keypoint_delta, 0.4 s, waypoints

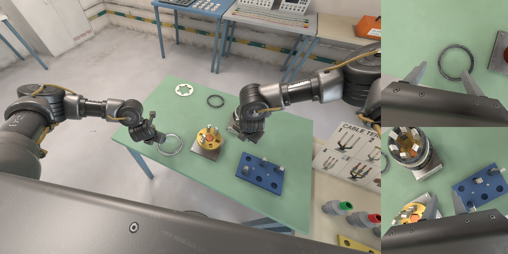R 249 589 362, 25 93 27, 73 1 -69, 33. L -162 664 402, 9 91 41, 93 7 -36, 84. Base. Camera 759, 0 82 57, 100 0 0

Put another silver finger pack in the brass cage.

R590513446478500505499500509 L500500500
